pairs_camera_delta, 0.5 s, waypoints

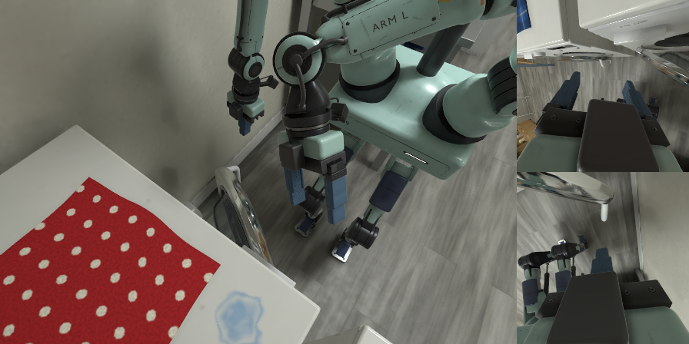R -39 -124 836, -5 57 82, -73 -58 36, 0. L 93 53 466, 16 92 36, -55 -22 81, 79. Camera 1309, 2 -55 -84

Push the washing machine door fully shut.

R: position x=+11 y=+66 z=+116 rotation rx=-1.0 ry=+0.6 rz=+2.7 | L: position x=-16 y=+20 z=+34 rotation rx=-13.2 ry=+9.0 rz=+1.9 grip=-3
